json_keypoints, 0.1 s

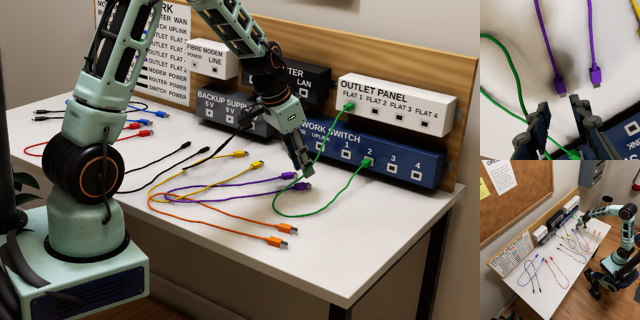R 565 62 865, 42 -6 -91, 16 99 1, 32. Base. Camera -345 -1007 1492, 52 75 -41, 83 -55 4
{"arm": {"points": [514.6, 69.5, 974.1, 560.6, 36.6, 865.2, 568.9, 87.6, 865.5]}, "base": [0.0, 0.0, 0.000]}

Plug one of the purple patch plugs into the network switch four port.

{"arm": {"points": [512.9, 74.6, 965.3, 558.1, 40.5, 856.4, 566.8, 91.5, 856.3]}}
